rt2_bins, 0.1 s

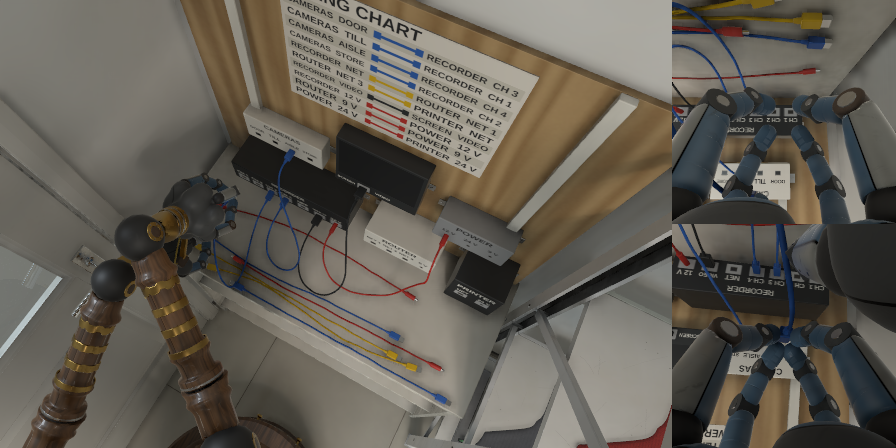R 708 270 254, 71 -1 -71, 45 78 44, 10, tips 0 -19 178, 18 5 178, 1 11 175, -9 -2 175. L 625 321 140, 69 0 -72, -51 71 -49, 34, tips 0 27 179, 27 0 178, 0 -26 179, -26 0 179. Base. Camera 409 -166 1264, 33 17 -93, 48 -88 0

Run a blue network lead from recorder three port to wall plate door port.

0 139 136 127 128 128 128 255 128 128 128 128 128 128 128 128 128 128 128 128 128 128 128 128 128 128 211 128 128 128 128 128 128 128 128 128 128 128 128 128 128 128
